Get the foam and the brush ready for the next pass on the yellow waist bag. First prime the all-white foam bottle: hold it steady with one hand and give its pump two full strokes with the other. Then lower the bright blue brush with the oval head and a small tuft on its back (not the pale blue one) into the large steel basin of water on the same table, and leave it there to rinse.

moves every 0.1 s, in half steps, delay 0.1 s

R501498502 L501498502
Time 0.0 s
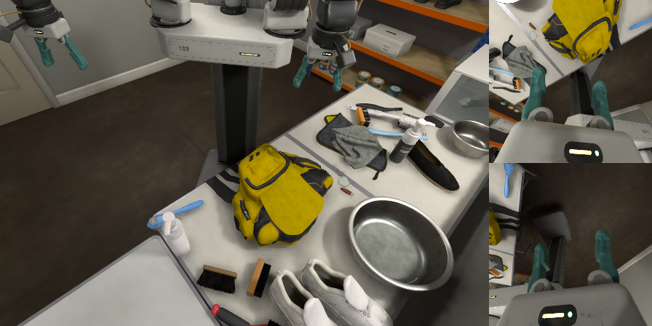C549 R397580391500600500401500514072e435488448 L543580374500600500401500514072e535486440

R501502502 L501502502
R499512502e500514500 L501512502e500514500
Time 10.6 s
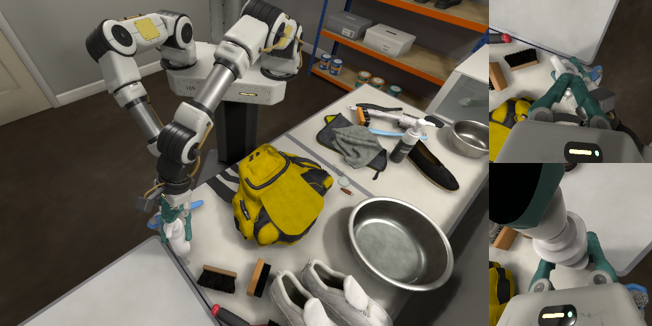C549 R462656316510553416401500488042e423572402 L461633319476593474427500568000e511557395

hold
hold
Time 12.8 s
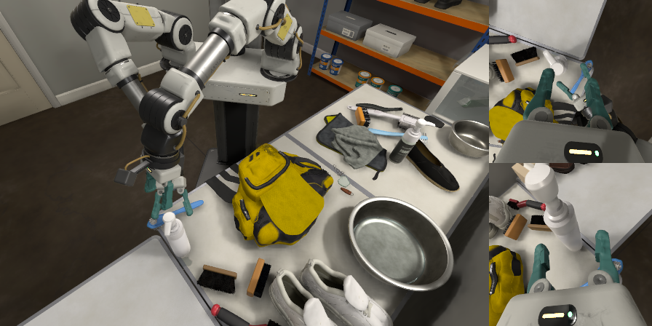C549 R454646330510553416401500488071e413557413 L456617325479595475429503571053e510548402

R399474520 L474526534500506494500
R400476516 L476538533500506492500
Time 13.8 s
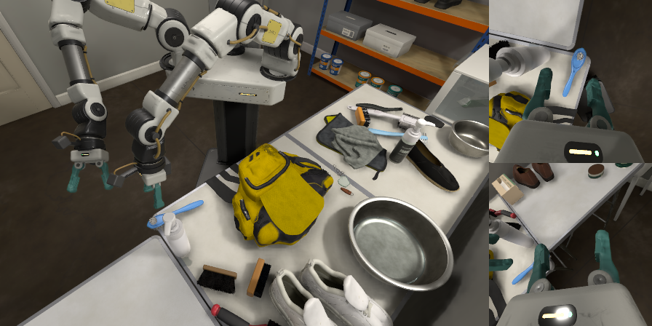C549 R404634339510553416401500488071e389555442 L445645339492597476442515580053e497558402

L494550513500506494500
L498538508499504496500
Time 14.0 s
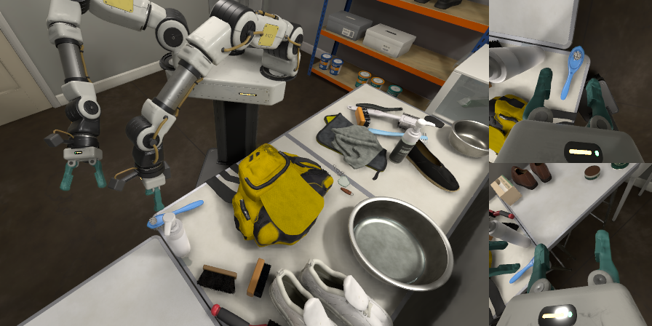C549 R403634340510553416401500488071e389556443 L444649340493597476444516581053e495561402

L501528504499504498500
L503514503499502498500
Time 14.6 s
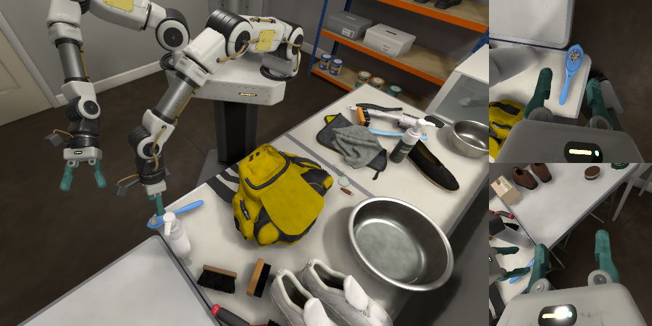C549 R403634339510553416401500488071e389556443 L444655341495597476446518582053e494564402

hold
R504496501
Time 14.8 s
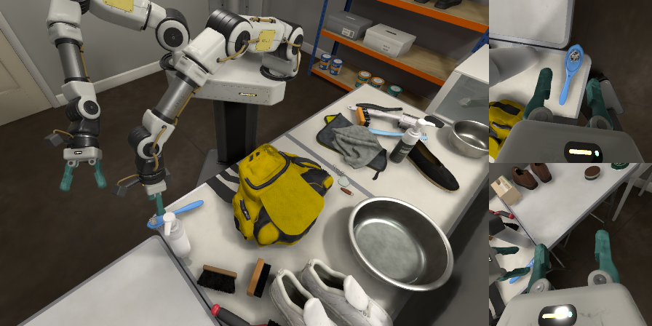C549 R403634339510553416401500488071e389556443 L444655341495597476446518582053e494564402

hold
R504498501
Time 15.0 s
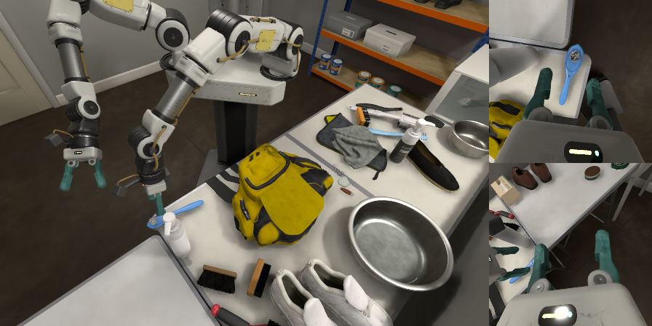C549 R404633339510553416401500488071e389555443 L444655341495597476446518582053e494564402

hold
hold
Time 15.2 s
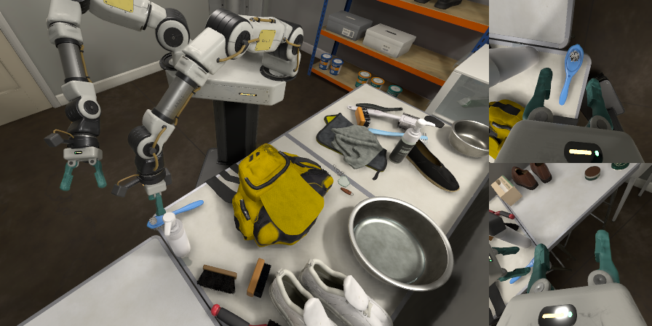C549 R404634339510553416401500488071e389555442 L444655341495597476446518582053e494564402

L502516501
L501536498
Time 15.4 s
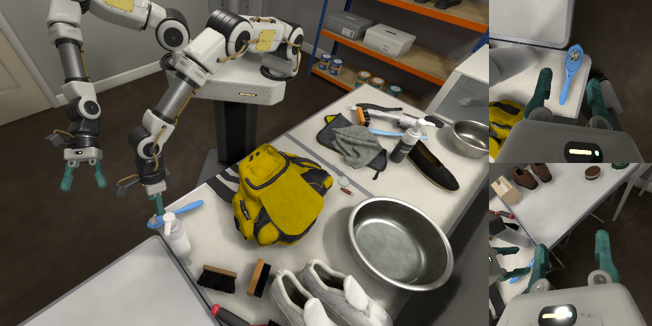C549 R404634339510553416401500488071e389555442 L444655341495597476446518582053e494565402

L501552498
L501556498
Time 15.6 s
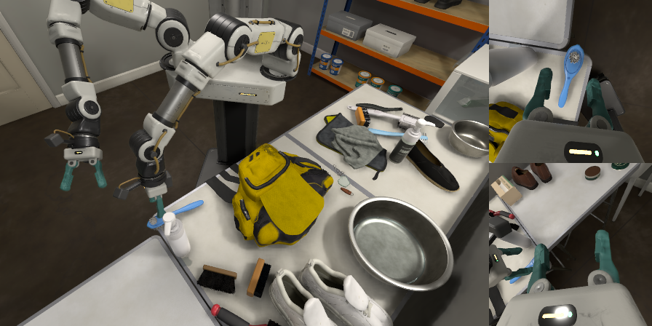C549 R404634339510553416401500488071e389555442 L444660340495597476446518582053e493569401

L501550498
L501540496
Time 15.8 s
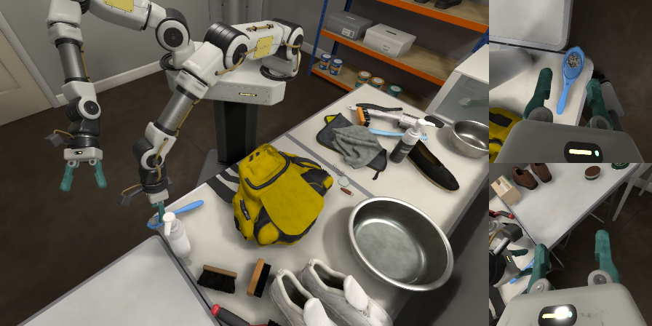C549 R404634339510553416401500488071e389555442 L444667340495597476446517582053e492574400

L501532496
L501526496
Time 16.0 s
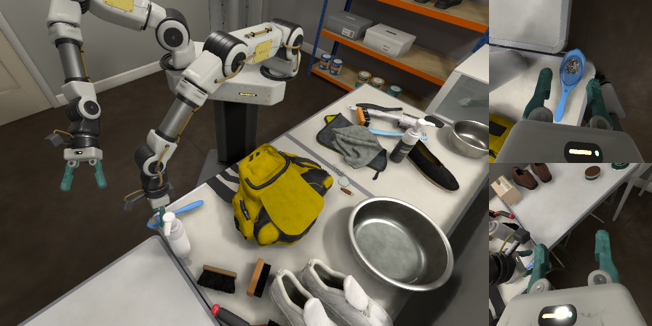C549 R404634339510553416401500488071e389555442 L444671339495597476446518582053e491577399

L501514498
hold
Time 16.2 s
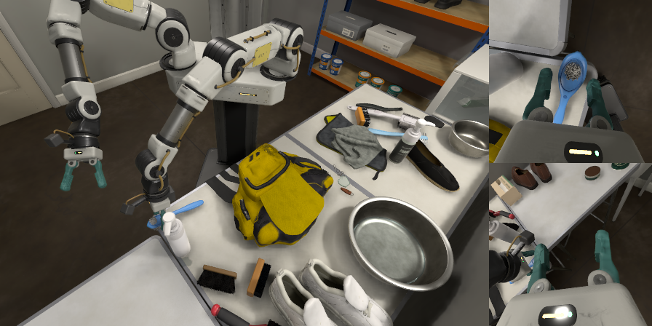C549 R404634339510553416401500488071e389555442 L444674339495597476446518582053e491580399

hold
L502498501500500500460
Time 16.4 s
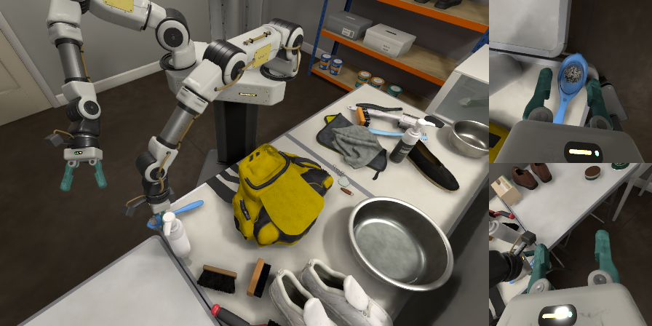C549 R404634339510553416401500488071e389555442 L444674339495597476446518582053e491579399

L502498501500500500460
L503498503499500502460
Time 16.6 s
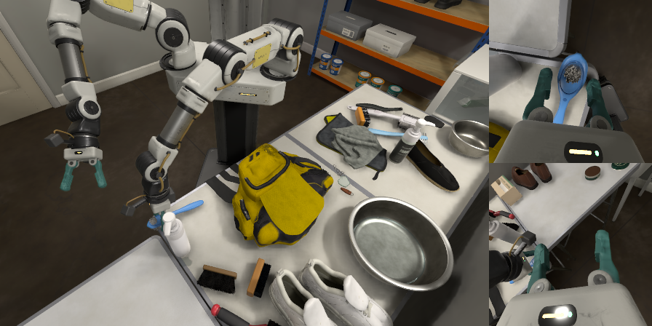C549 R404634339510553416401500488071e389555442 L444674338495597476446518582053e491580399

hold
L502496501500498500460
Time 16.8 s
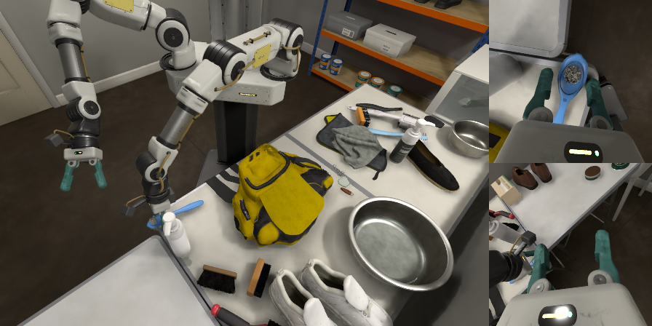C549 R404634339510553416401500488071e389555442 L444674339495597476446517582034e491579399

L502496501500498500490
L501498502500500500490
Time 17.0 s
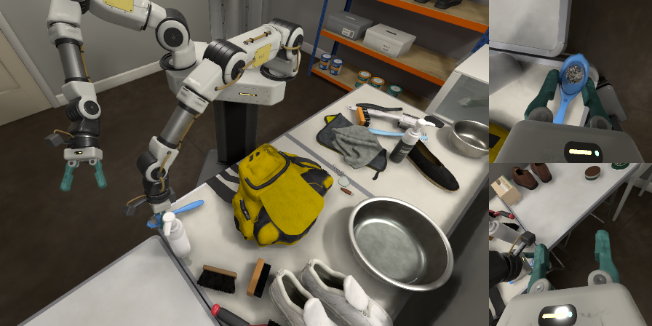C549 R404634339510553416401500488071e389555442 L444674338495597476445517582032e491579399

L501498502500500500490
hold
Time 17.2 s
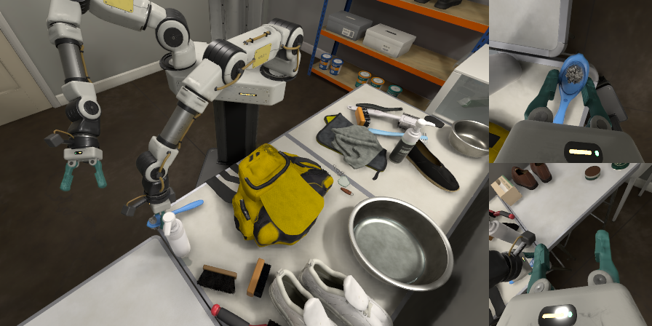C549 R404634339510553416401500488071e389555442 L444674339495597476445517582032e491579399

hold
hold
